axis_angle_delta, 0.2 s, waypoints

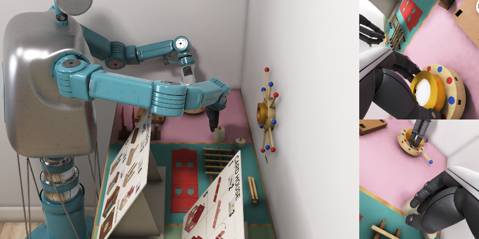R 545 -182 97, 1 -3 -100, 43 90 -3, 12, tips 15 33 125, 21 60 126, 4 60 125. L 568 99 55, 25 -7 -97, 22 97 -1, 62, tips 15 -8 124, 22 -85 125, 3 -85 125. Base. Camera -51 -1600 1067, 27 81 -52, 95 -31 1

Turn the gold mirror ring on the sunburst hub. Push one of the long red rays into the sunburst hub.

right position: -0.3 -1.9 -2.3; rotation: 0.28 0.48 0.83 6.6; gripper: 1.2; thumb: 0.0 0.1 0.0; index: 0.0 -0.1 -0.1; middle: 0.0 0.1 0.0
left position: 0.0 0.0 -0.7; rotation: 0.00 0.00 1.00 2.5; gripper: 4.8; thumb: 0.1 -2.3 -0.2; index: -0.1 1.4 -0.1; middle: 0.0 0.7 -0.1
base: 0.0 0.0 0.0
